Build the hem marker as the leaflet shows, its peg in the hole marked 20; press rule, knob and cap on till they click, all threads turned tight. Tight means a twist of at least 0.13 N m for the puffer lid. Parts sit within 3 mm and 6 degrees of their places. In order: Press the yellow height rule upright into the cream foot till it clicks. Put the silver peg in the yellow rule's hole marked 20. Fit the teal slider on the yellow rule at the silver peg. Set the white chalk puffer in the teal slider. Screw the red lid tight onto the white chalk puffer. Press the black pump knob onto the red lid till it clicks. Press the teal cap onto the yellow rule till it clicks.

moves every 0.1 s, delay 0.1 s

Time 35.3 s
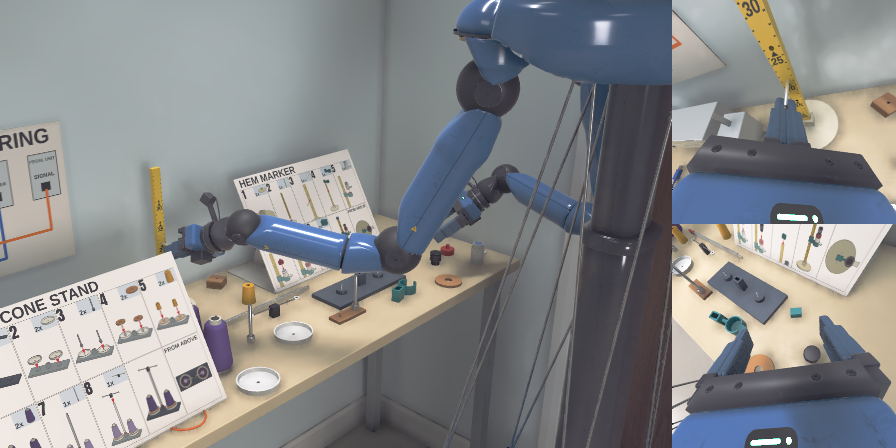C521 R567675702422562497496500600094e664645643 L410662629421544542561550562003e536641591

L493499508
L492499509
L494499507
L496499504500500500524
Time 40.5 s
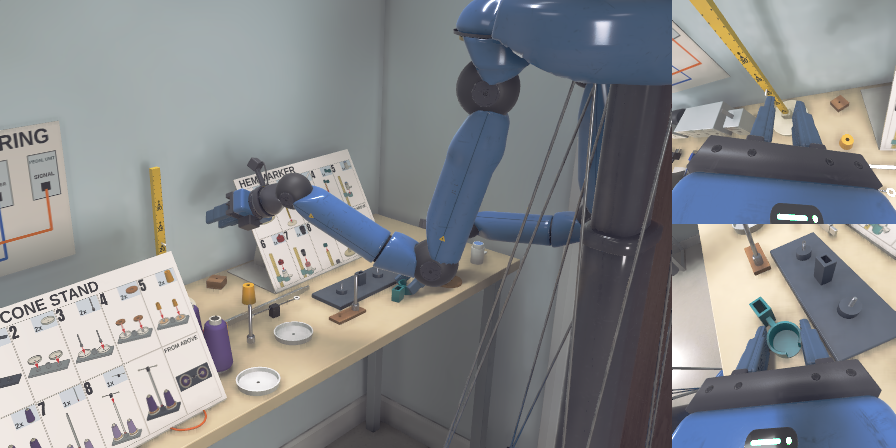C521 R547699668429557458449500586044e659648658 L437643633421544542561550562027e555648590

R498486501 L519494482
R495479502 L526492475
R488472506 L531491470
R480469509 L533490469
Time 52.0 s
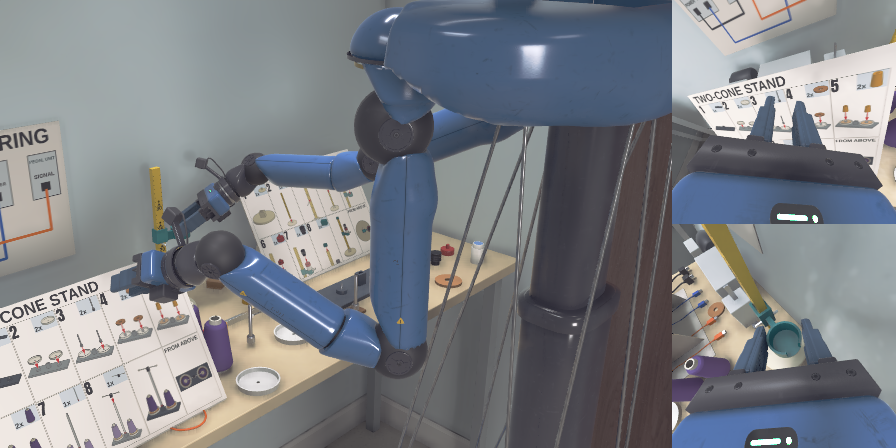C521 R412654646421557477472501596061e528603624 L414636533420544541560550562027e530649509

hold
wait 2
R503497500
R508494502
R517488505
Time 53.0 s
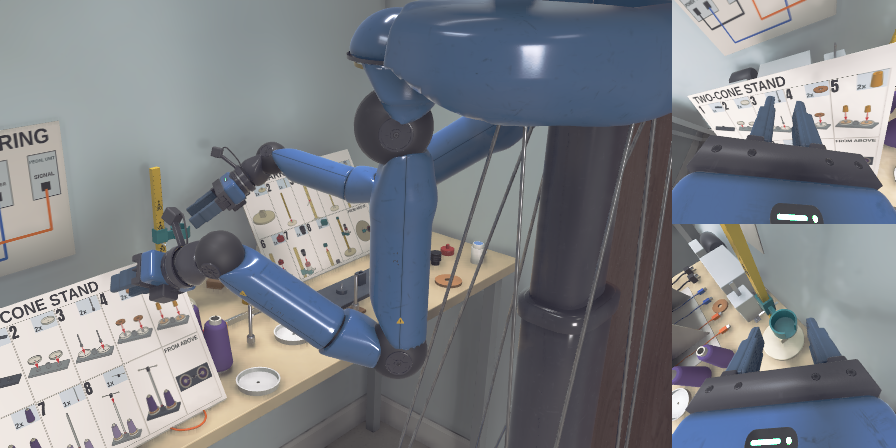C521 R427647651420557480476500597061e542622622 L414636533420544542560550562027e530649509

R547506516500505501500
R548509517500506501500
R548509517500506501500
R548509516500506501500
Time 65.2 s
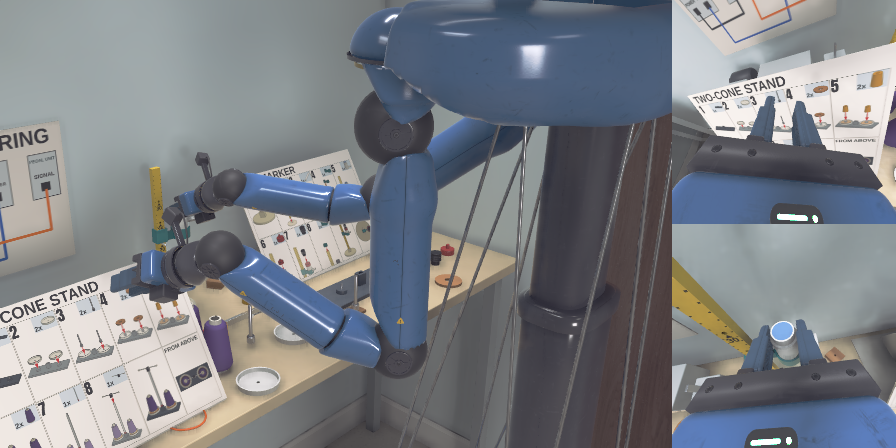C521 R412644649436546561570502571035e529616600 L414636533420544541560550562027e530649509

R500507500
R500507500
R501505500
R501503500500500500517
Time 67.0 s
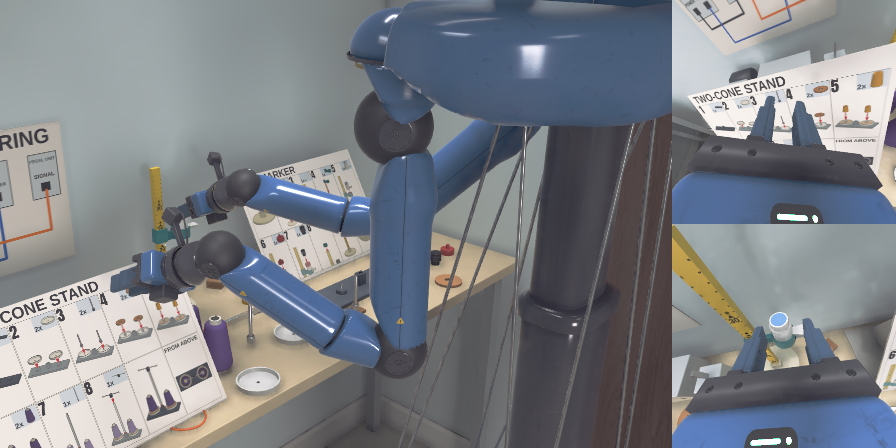C521 R424640644438547563572503569052e540628596 L414636533420544542560550562027e530649509

R547488517499508498500
R549490520499509498500
R549490521499509499500
R549490521499509499500
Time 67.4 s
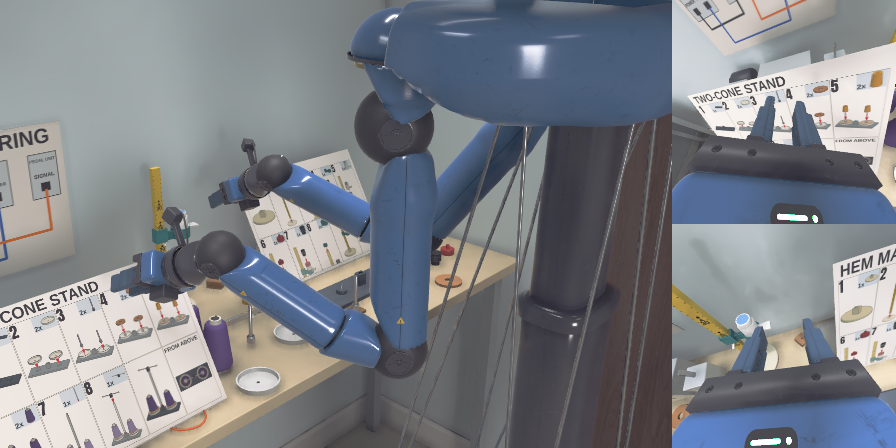C521 R448634652447549569580503559052e551636597 L414636533420544542560550562027e530649509

R549489520499509499500
R549489520498509499500
R550490520498509498500
R550490520499509498500
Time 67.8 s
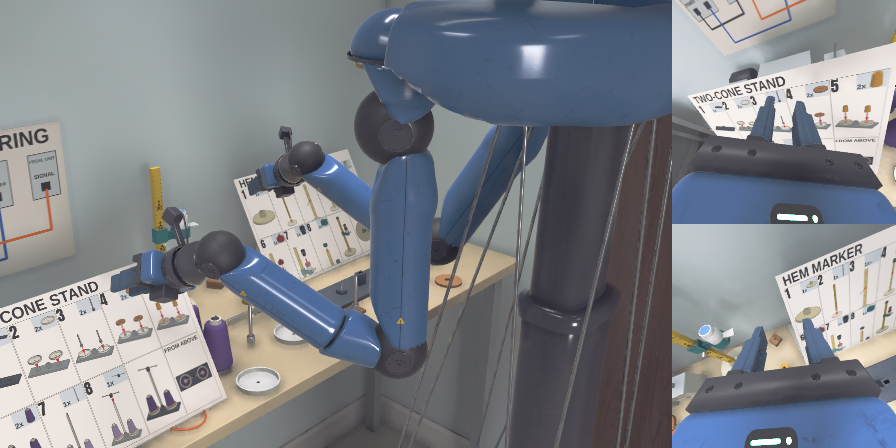C521 R467630660456552573586503550052e560641599 L414636533420544542560550562027e530649509

R549489521499510498500
R549489521499510499500
R550490520499509499500
R550490520499509498500
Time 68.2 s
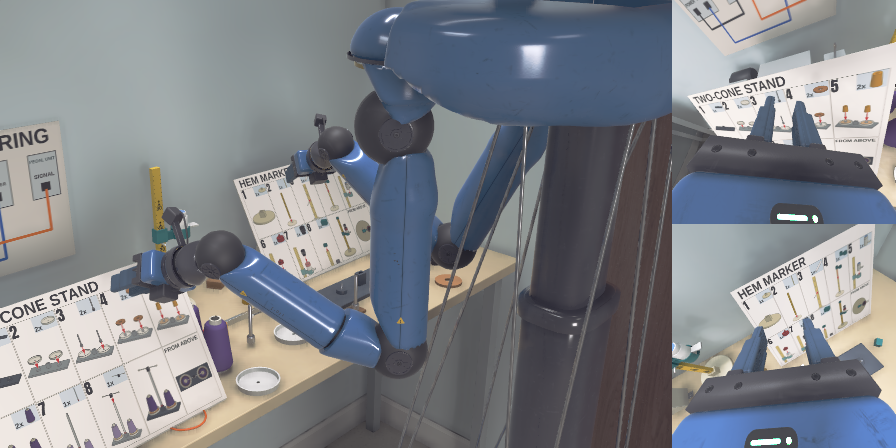C521 R488626669467554577592502538052e568643601 L414636533420544542560550562027e530649509

R550489520499509498500
R548490519499509498500
R543491517499508499500
R532493513499506499500
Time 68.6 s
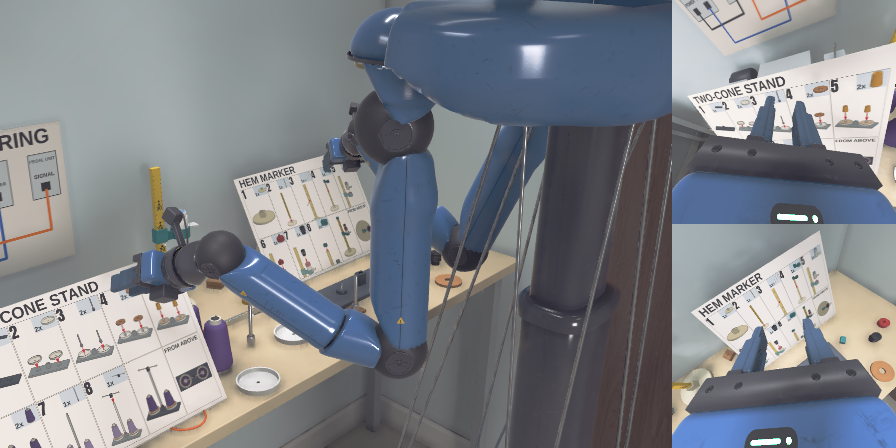C521 R512621678478556580597501525052e573645603 L414636533420544542560550562027e530649509

R521495508499504499500
R510497504
hold
R500500500500501500500
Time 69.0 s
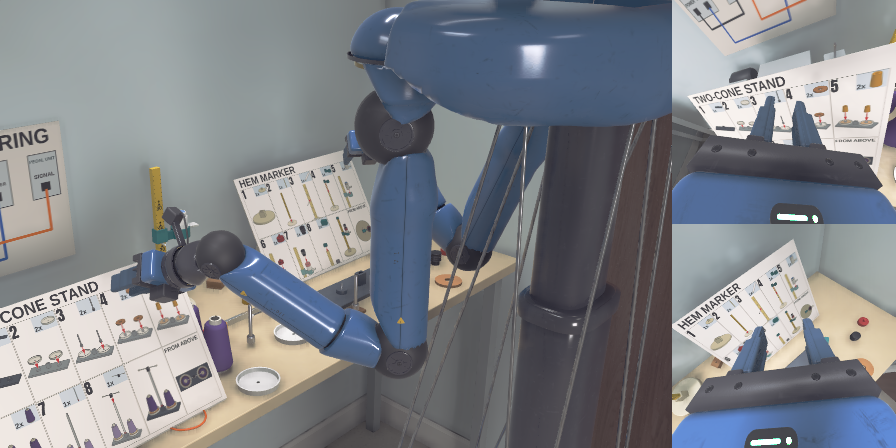C521 R517619680481557580597500522052e574645604 L414636533420544541560550562027e530649509

hold
B500499500
B501494500
B503486500
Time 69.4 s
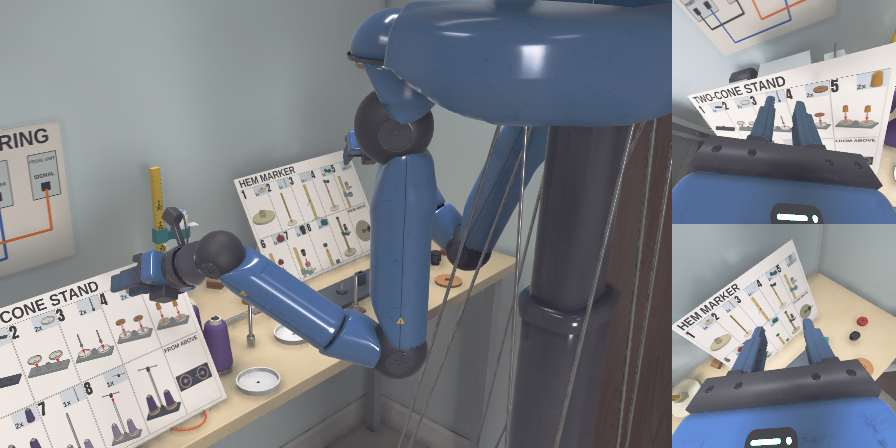C521 R517619681482557580598500522052e574645605 L414636533421544542560550562027e531649509

B505476499
B506466499
B507457499
B509450499
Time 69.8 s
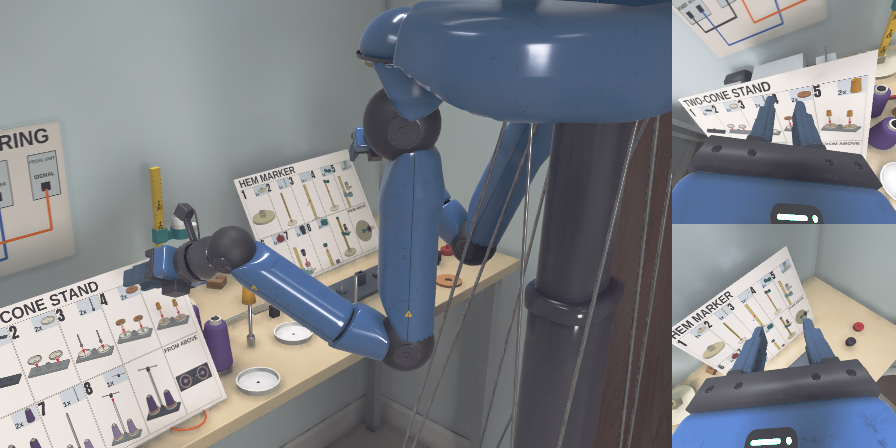C521 R524619691482557580598500521052e582645617 L420636544421544542561550562027e538649522

B511444499
B511440500
B511438499
B512436499
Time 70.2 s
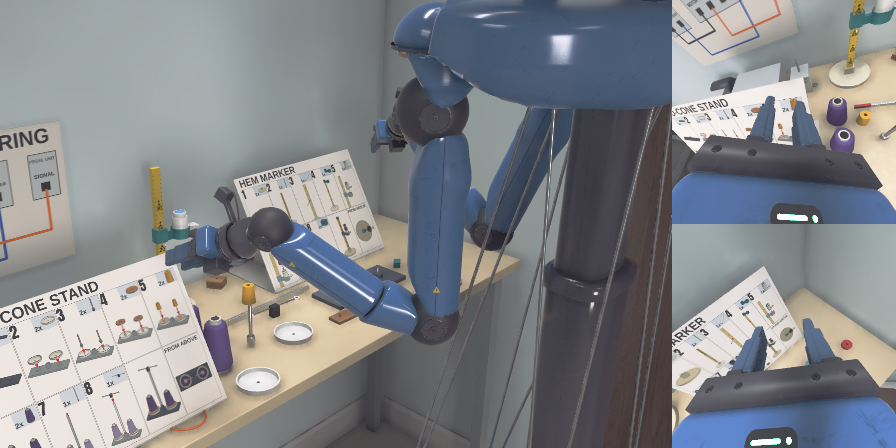C521 R540620716483557580598500521052e597645640 L437636570421544542561550562027e553649545

B512436499
B511437499
B511441499
B510447499
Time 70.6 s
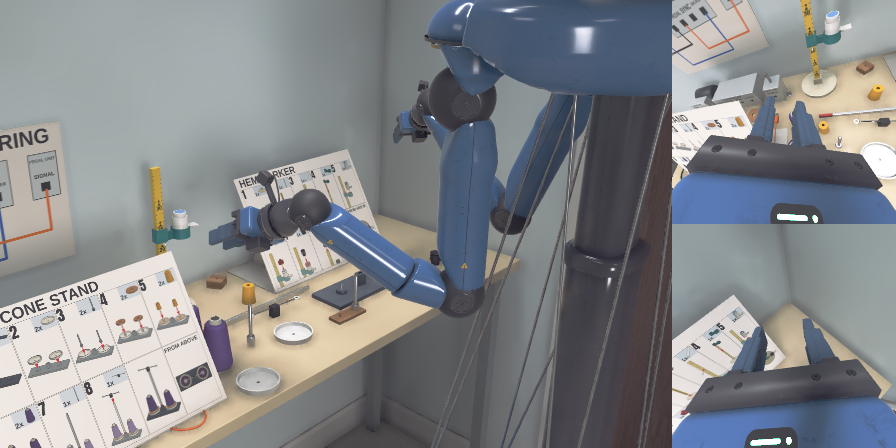C521 R554620738483557580598500521052e612645664 L450636592421544542561550562027e568649569

B508453499
B507460499
B506470500
B504479500
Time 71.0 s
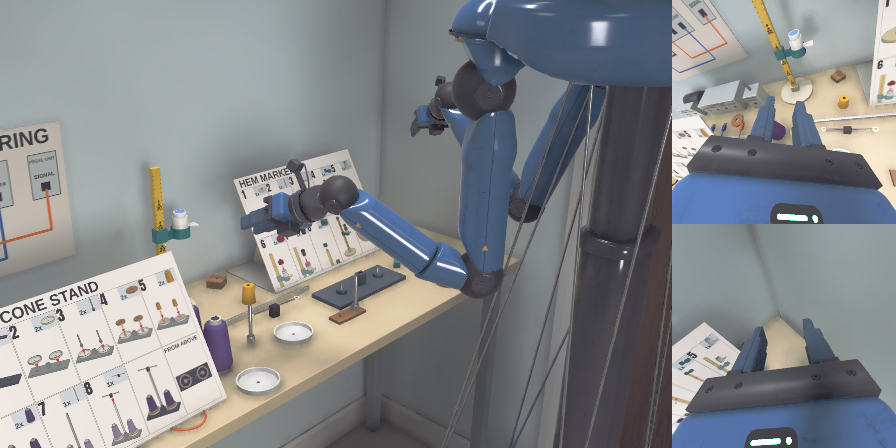C521 R566620756483557580598501521052e622645679 L461635609421544542561550561027e578649584

B502489500
hold
hold
hold
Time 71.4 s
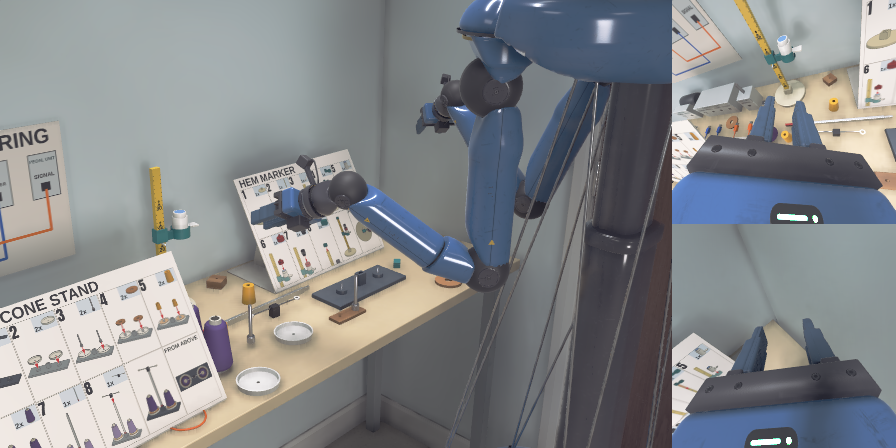C521 R568620759483557580598501521052e623645682 L463636613421544542561550562027e579649587

hold
hold
hold
hold
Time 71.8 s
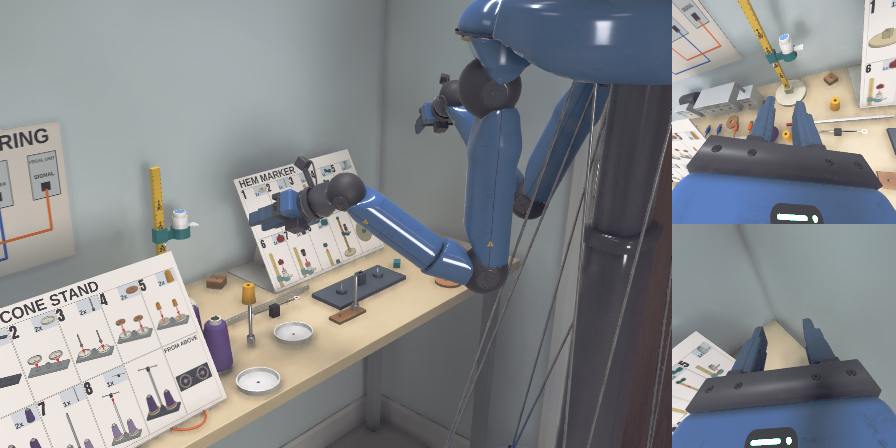C521 R568620759483557580598500521052e623645682 L463636612421544542561550562027e579649587

hold
hold
L504502506498503501500
L510504516495507502503
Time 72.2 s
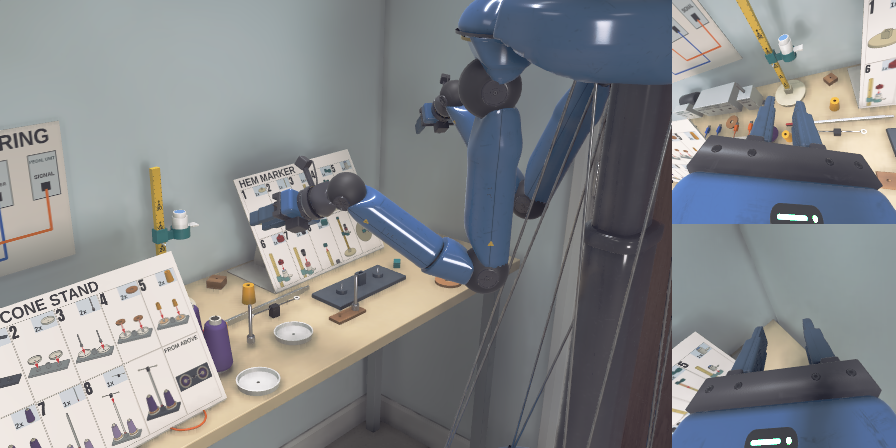C521 R567620758483557580598500521052e623645682 L463636612421544543561550561027e580649587

L517506528491513503500
L523509537487518505505
L527512541486521507500
L530512542487523507503
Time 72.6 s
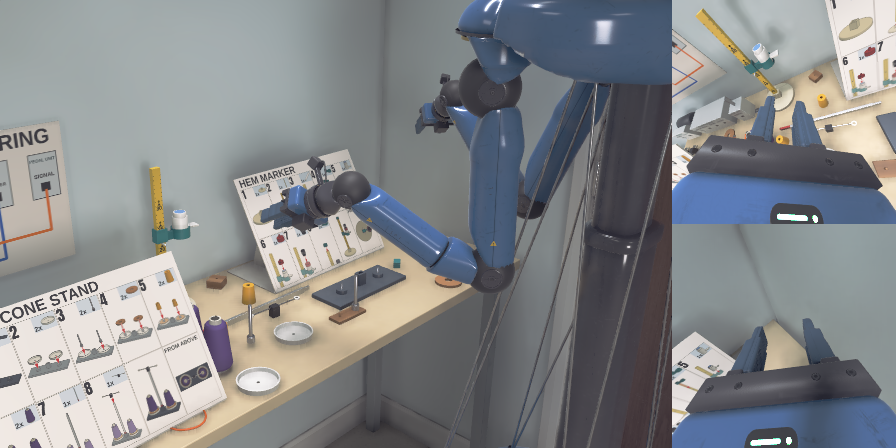C521 R568620759483557580598500521052e623645682 L471639626429547552569562537032e584649585

L531512542487524507500
L532512541487524508503
L532511540488523509500
L533511538489524510500
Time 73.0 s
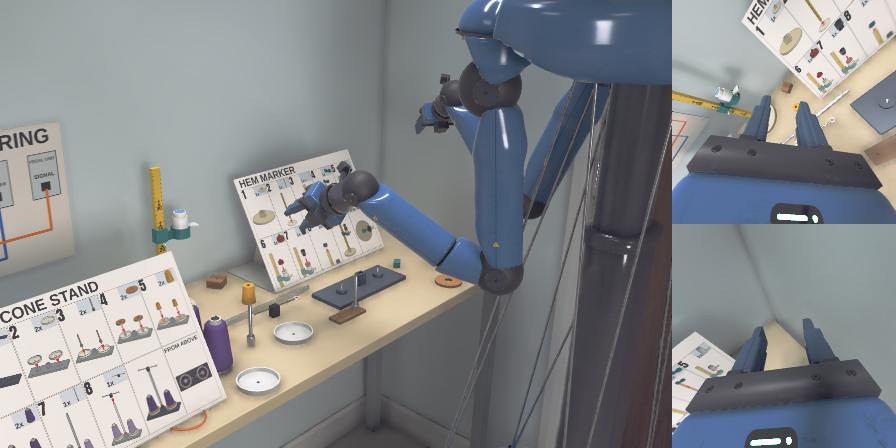C521 R568620759483557580598500521052e623645682 L485645645444552564567574499037e586649582

L533511536490524510500
L534510535490524510504
L534510534491524511500
L533511532492524511500
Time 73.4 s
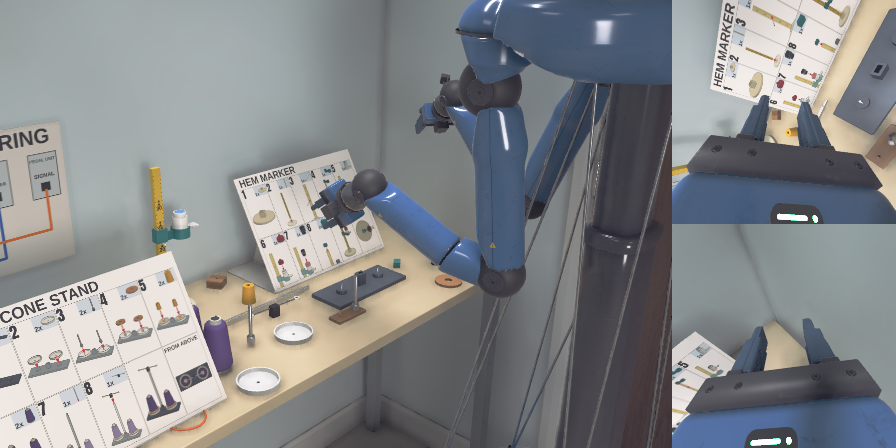C521 R568620759483557580598500521052e623645682 L501650663462556574544581461041e585648580

L534511531492525512500
L534510530493524512505
L533509529494524512500
L533509528495524513500
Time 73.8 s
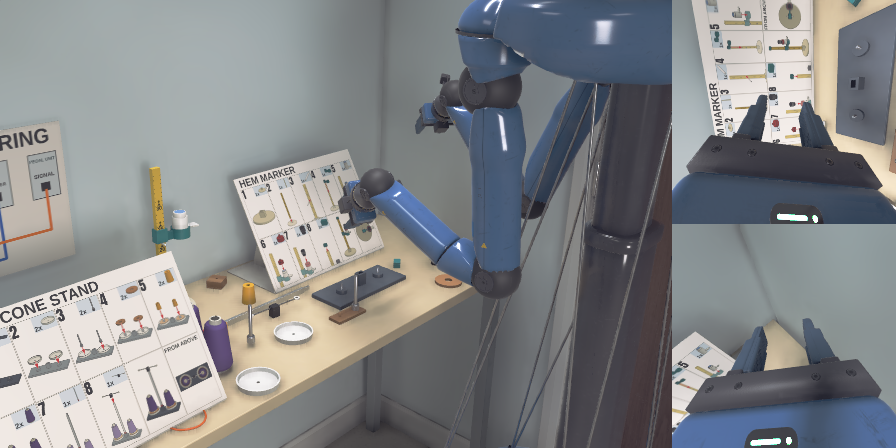C521 R568620759483557580598500521052e623645682 L516655677480559578510580441046e582649579

L533510527495524513500
L532510526496524514505
L531510525497524514500
L531511524497524514500
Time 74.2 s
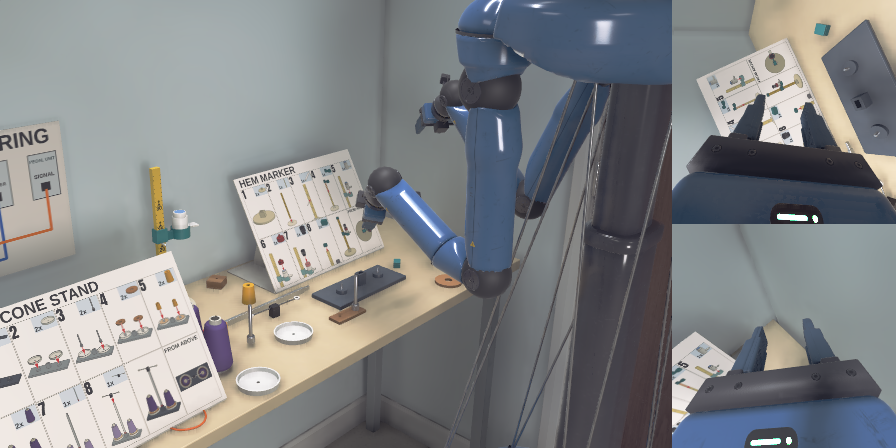C521 R568620759483557580598500521052e623645682 L530660689495562578471574439051e578649582

L531510524497524514500
L530510523498524514505
L529510523499524514500
L529511522499524514500
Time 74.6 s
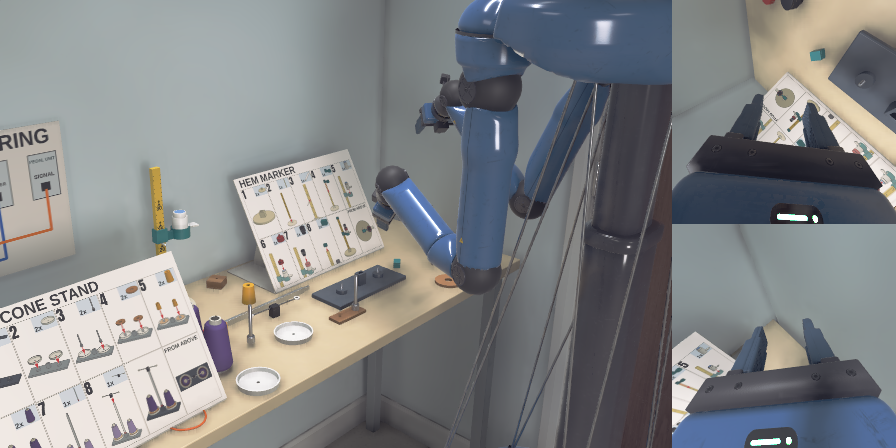C521 R568620759483557580598500521052e623645682 L542664698508565575440563451056e574649588

L528511521500523514500
L528511521500523514500
L527511520500524514500
L526512520501524514503
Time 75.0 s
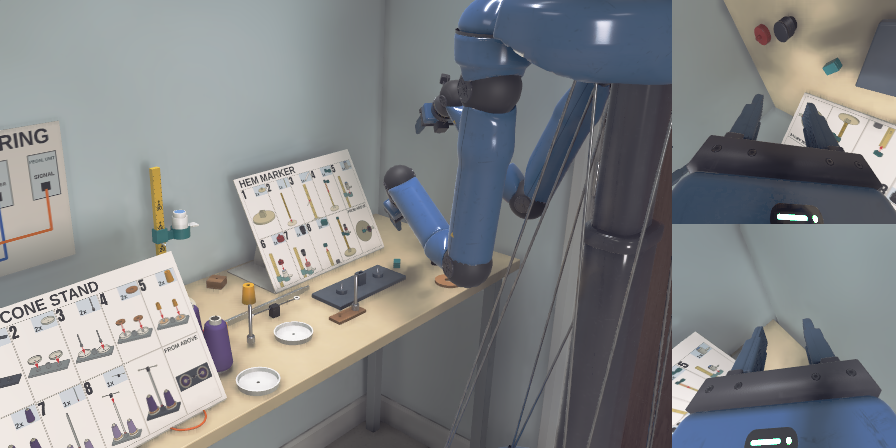C521 R568620759483557580598500521052e623645682 L556670709521570569412544482056e571649596

L526512520502524513500
L525512519501524513500
L524513518501524513500
L524513518502524513500
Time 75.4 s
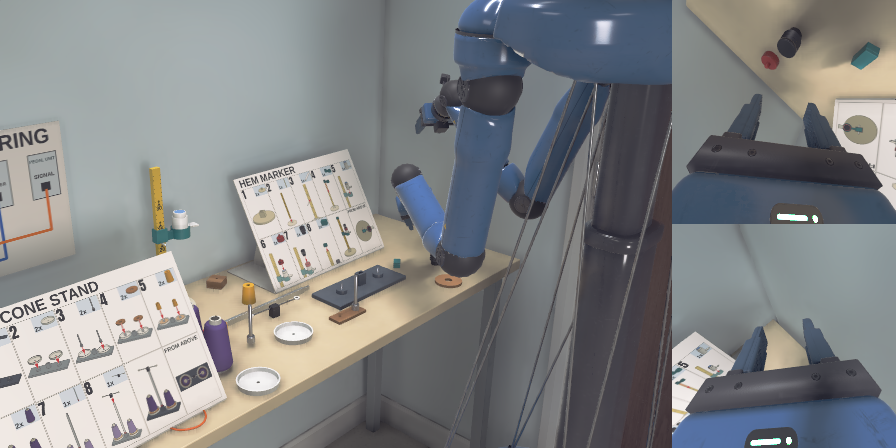C521 R568620759483557580598500521052e623645682 L566675717529573561405527513059e569647607

L524513518502524512500
L522513517502524512500
L521513516502524511500
L520512514502522510500
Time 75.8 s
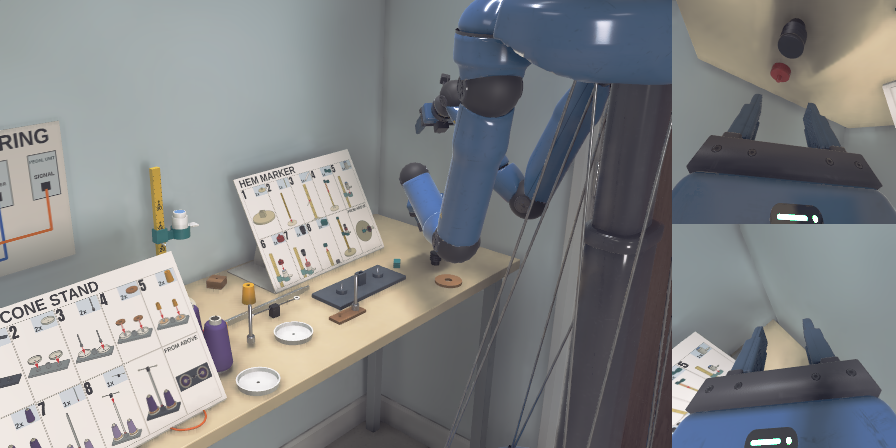C521 R568620759483557580598500521052e623645682 L576681725536578551413509549059e569643619

L514509510501517507500
L508505506501511504500
L504502503501505502500
hold
